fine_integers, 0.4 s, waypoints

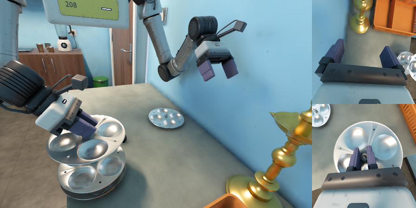R 448 -77 192, 18 68 -71, 97 -25 0, 17. L 490 317 326, 72 0 -70, 0 -100 0, 94. Camera 793 -79 448, -76 44 -48, 45 89 9
44813,-7712,19202,-20087,-15468,-8274,1710,49011,31689,32609,-28936,-18,-12186,9400

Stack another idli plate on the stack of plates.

44813,-7710,18493,-20081,-15468,-8272,0,49002,31703,32610,-28937,-20,-12184,9400
